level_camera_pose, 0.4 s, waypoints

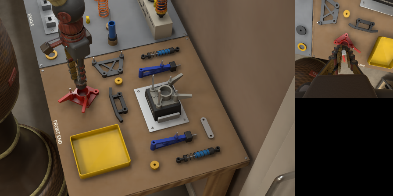R -178 1083 847, 0 100 -1, 55 -1 -83, 14. Camera 1191, 2 82 58, 100 -2 0
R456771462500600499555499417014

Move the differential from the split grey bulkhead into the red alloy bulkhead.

R456773462500600499555499417008
